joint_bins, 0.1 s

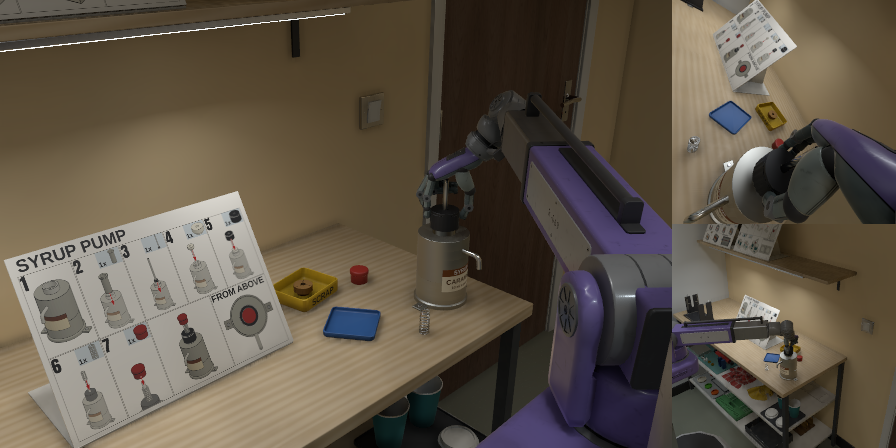R joints 43 94 157 36 -86 -78, 596 -361 194, 0 0 -100, 82 57 0, 54, tips 15 13 122, 24 82 123, 6 81 123, -9 32 78, -18 32 70. Torso joints 707. Base. Camera -157 642 697, 67 -63 -39, -69 -73 -1

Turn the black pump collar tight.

128 128 124 126 134 136 101 129 138 126 127 121 128 128 122 127 128 127 126 128 128 126 128 128 128 128
